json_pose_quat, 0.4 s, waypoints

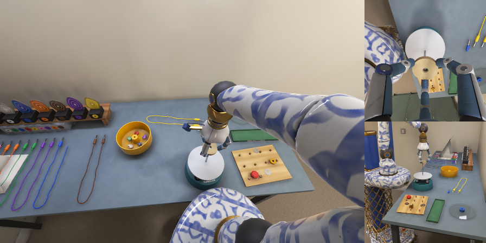R 306 167 244, -1 0 -100, 97 -25 -1, 50, tips 0 -32 146, 28 17 146, -30 16 147. Base. Head 19 52. Camera 11 175 753, 58 20 -79, 32 -95 0
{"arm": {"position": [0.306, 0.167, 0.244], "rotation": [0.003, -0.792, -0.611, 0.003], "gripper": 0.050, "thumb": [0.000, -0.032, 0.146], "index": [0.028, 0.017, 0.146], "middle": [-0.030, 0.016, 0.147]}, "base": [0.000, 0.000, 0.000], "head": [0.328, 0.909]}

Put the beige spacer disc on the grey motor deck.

{"arm": {"position": [0.306, 0.166, 0.208], "rotation": [0.003, -0.792, -0.611, 0.002], "gripper": 0.036, "thumb": [0.000, -0.024, 0.143], "index": [0.018, 0.011, 0.143], "middle": [-0.019, 0.010, 0.143]}}
